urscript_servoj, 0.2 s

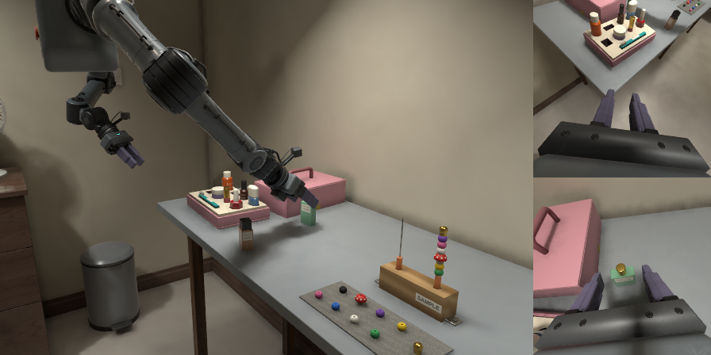R joints 24 60 -69 93 5 -20 -112, 535 -328 81, 75 18 -64, 24 -97 0, 68. L joints 21 58 -127 136 59 -26 -173, 141 103 147, 50 -54 -68, -73 -68 0, 29. Torso joints 538. Base. Camera -67 -1310 453, 43 87 -26, 90 -44 -1
servoj([0.4271, 1.0390, -1.1983, 1.6178, 0.0806, -0.3446, -1.9604]) # right
rq_move(70) # right
servoj([0.3648, 1.0074, -2.2197, 2.3734, 1.0356, -0.4592, -3.0124]) # left
rq_move(177) # left
set_torso([0.538])
set_base([0.000, 0.000, 0.0000])

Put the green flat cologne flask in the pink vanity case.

servoj([0.4401, 0.9760, -1.2047, 1.5251, 0.0794, -0.3081, -1.9783]) # right
set_base([0.000, 0.000, -0.0001])
